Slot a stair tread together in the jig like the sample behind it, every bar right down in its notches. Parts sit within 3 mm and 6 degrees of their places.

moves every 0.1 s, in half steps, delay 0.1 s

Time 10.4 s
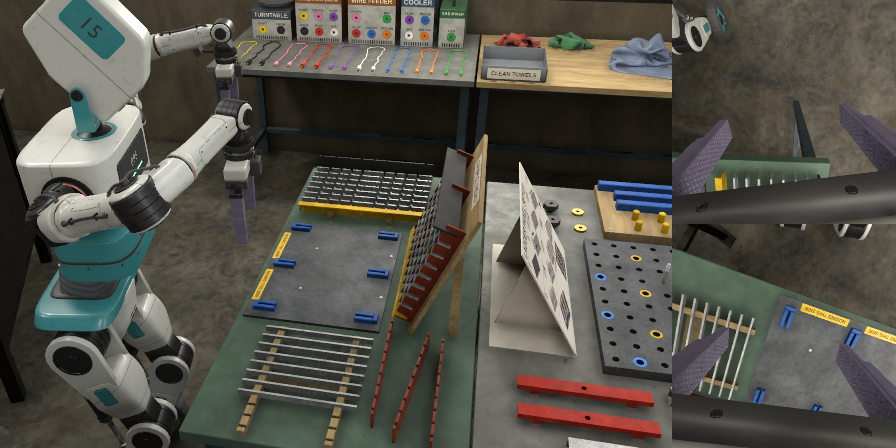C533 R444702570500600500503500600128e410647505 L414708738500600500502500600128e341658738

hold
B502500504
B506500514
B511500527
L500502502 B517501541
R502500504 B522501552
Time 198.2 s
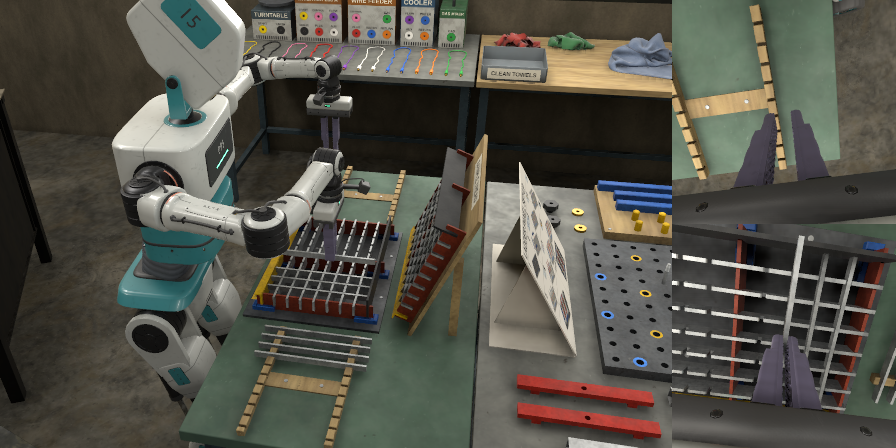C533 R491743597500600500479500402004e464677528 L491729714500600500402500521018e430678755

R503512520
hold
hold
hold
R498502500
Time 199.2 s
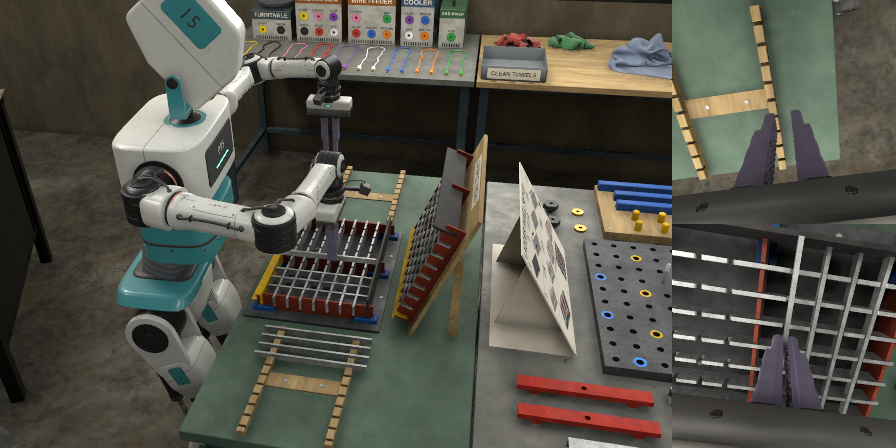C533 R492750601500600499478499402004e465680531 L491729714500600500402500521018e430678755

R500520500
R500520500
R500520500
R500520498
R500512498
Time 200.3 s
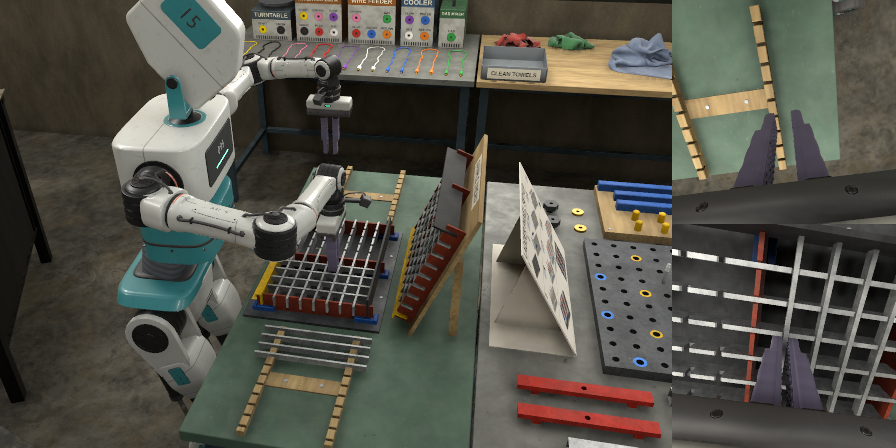C533 R492757600500600500479500402017e465684531 L491729714500600500402500521018e430678755

hold
R500500500
R500488500
R500468500
R497454486
R489454459
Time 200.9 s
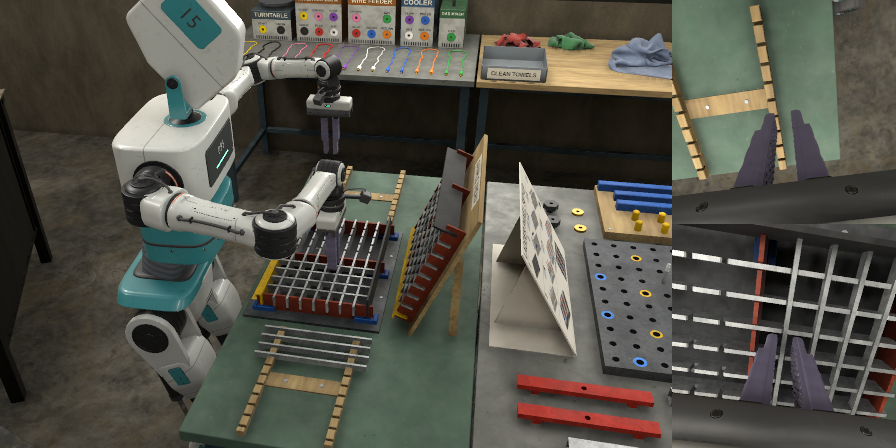C533 R492752600500600500479500402018e465682531 L491729714500600500402500521018e430678755

R483468429
R480484409
R475494399
R473498396
R475500395
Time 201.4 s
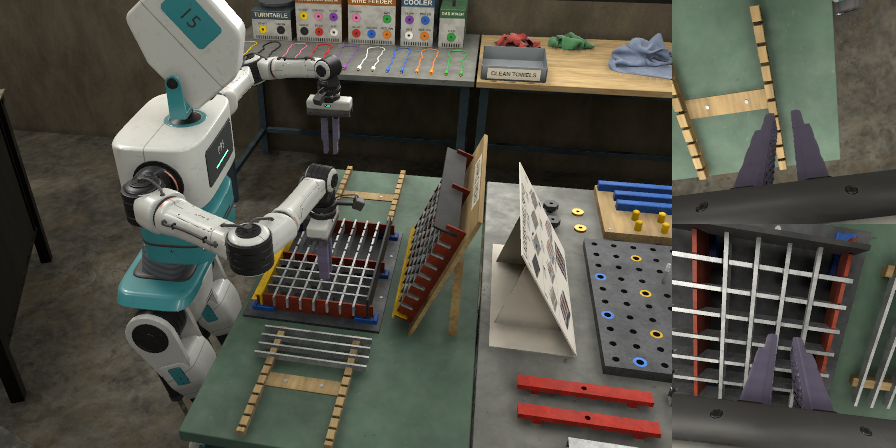C533 R487746578501600500479500402018e455679513 L491729714500600500402500521018e430678755

R475502395
R475500395e420492439
R475500395
R475500395
R475502395
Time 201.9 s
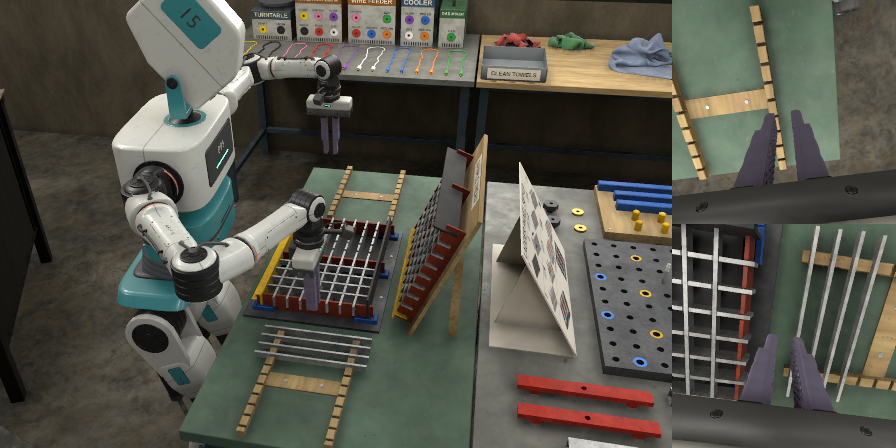C533 R480746546501600500479500402018e428678491 L491729714500600500402500521018e430677755

R478514401
R478530409
R483540431
R492542462
R499532486
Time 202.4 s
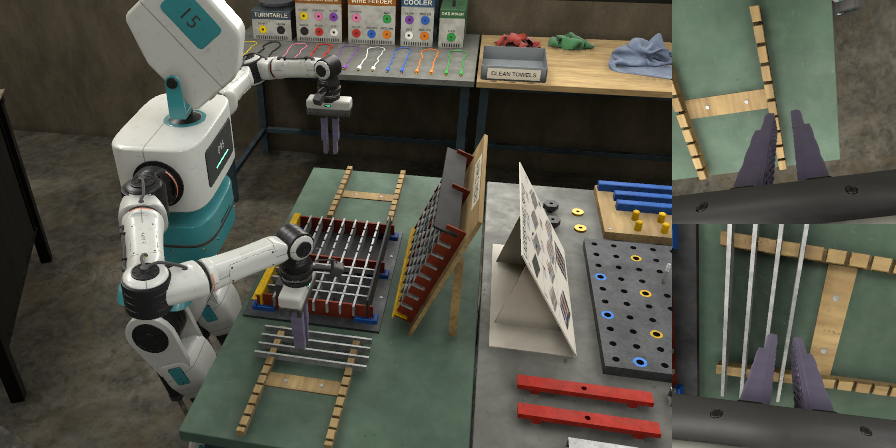C533 R475754525500600500479500402018e411681485 L491729714500600500402500521018e430677755

hold
R500502500
hold
hold
R500518502
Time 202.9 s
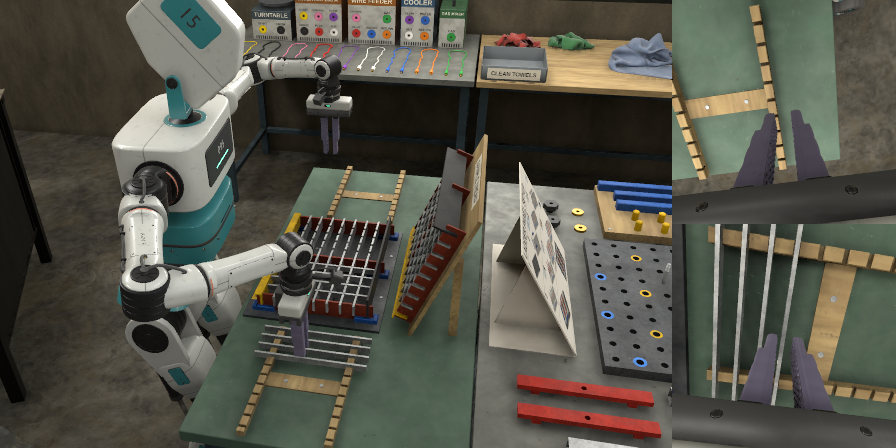C533 R475756525500600500479500402018e411681485 L491729714500600500402500521018e430677755

R500536502
R500538500
R502530500
R500518502
hold
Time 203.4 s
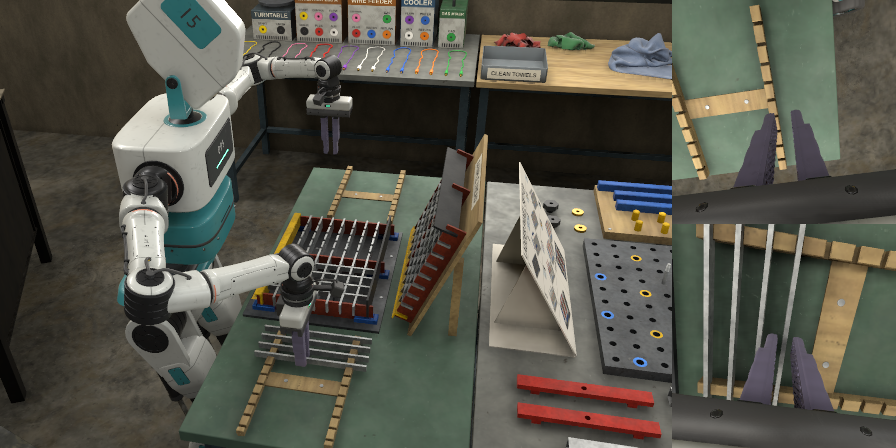C533 R475764525500600500479500402018e412683485 L491729714500600500402500521018e430677755

hold
R500500498500500500483
hold
R500500500
hold
hold
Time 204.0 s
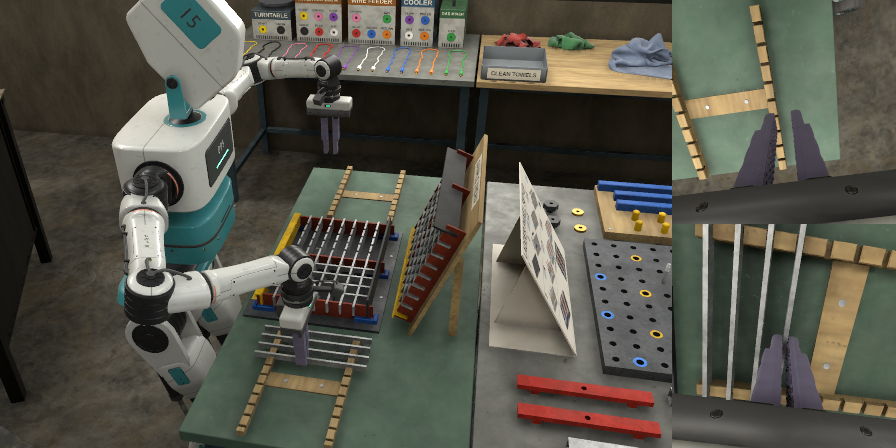C533 R475764525500600500479500402005e412683485 L491729714500600500402500521018e430677755

hold
R500496500
R500476500
R500452502
R500432506
R503420516e508476499
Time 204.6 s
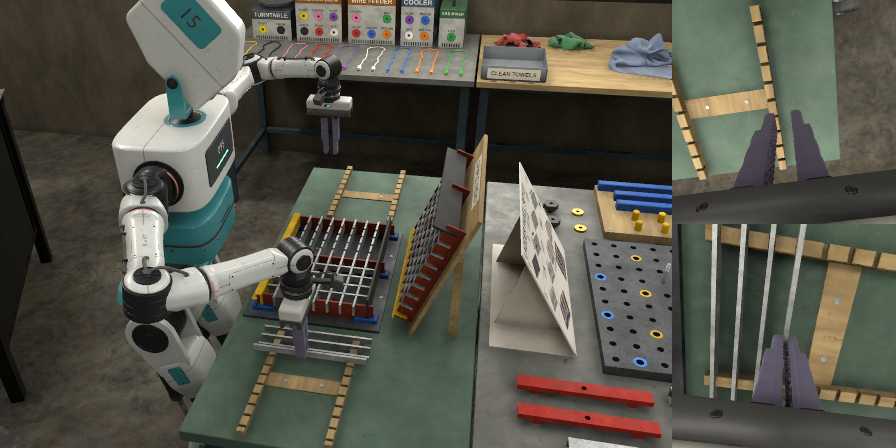C533 R475755525500600500479500402004e412681485 L491729714500600500402500521018e430677755

R507424544e530476506
R511440571e553482517
R514464589e570488524
R515486601e580494533
R515498605e583496539
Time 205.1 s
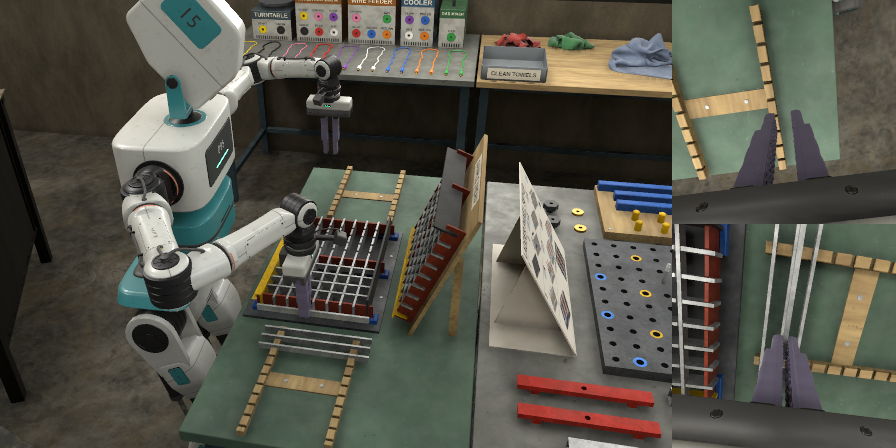C533 R478742545500600499479499402004e427677490 L491729714500600500402500521018e430677755

R515500605502500500500e583496549
R515500607e582494555
R515500605
R517498605
R515500605
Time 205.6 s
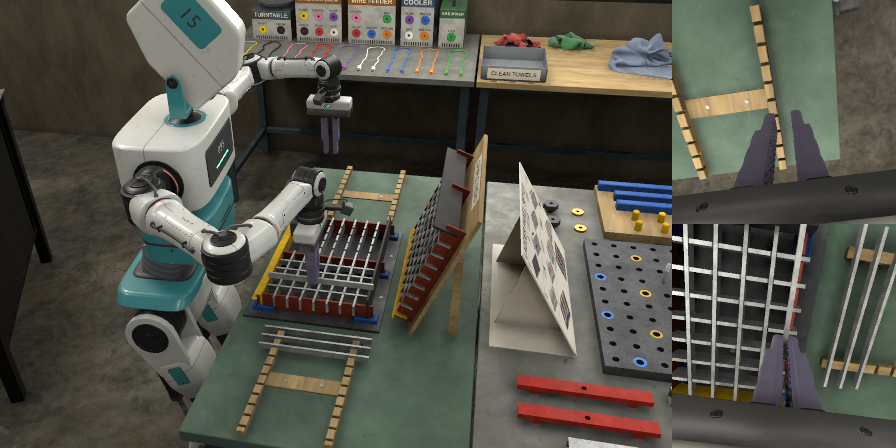C533 R481742574500600499479499402004e450676507 L491729714500600500402500521018e430677755

R515498605
R517498605
R515500603
R515500603
R514502599
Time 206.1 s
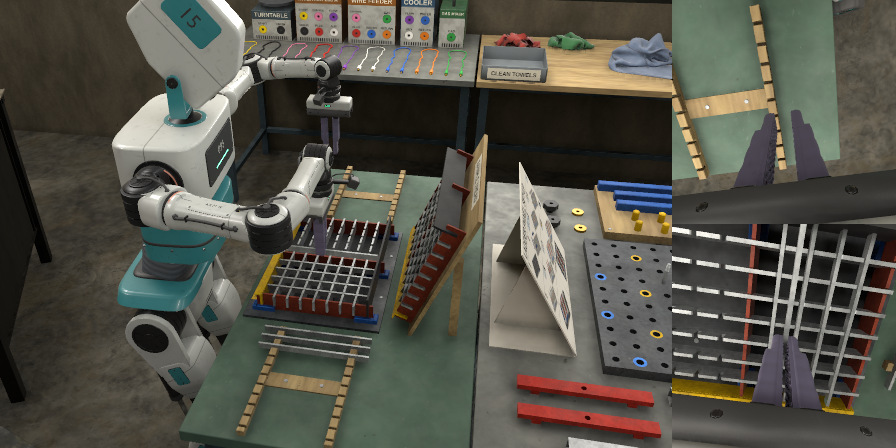C533 R485742604500600499478499402004e466676532 L491729714500600500402500521018e430677755

R514506591
R511512569
R507516544
R503512520
hold
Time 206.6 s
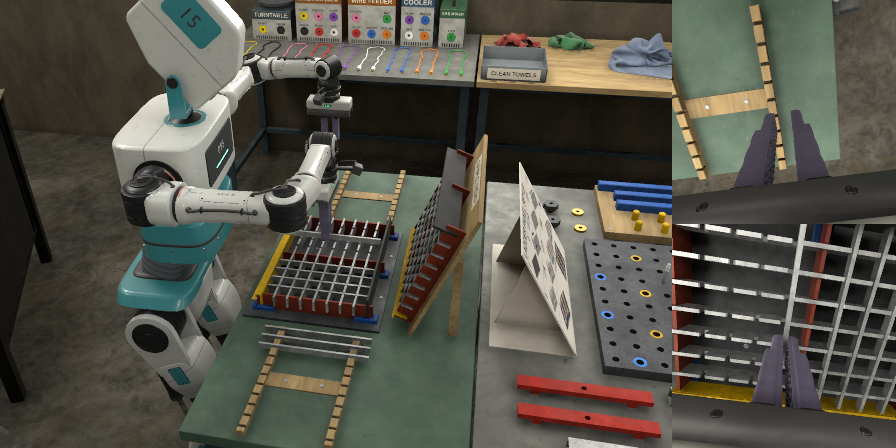C533 R488745620500600500479500402004e470677547 L491729714500600500402500521018e430677755

R500498500
hold
hold
R500504500
R498510500498500500500
R500520500
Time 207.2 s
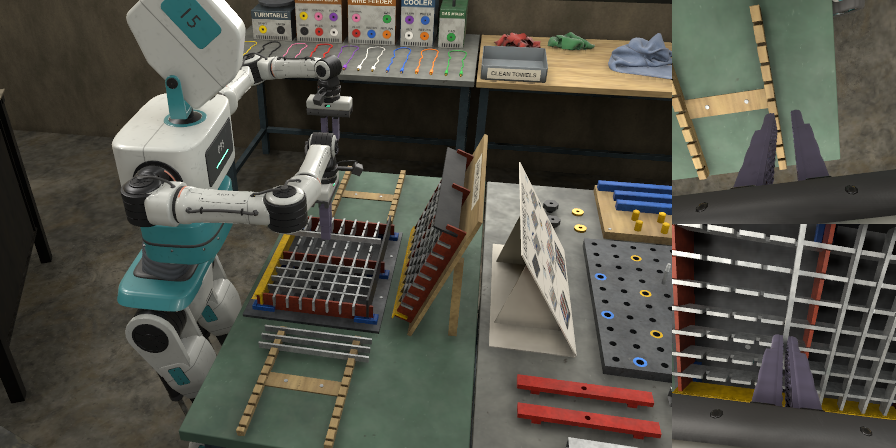C533 R488746620500600500479500402004e470678547 L491729714500600500402500521018e430677755

R502528500
R500528498
R500522498
R502520500
R500520500
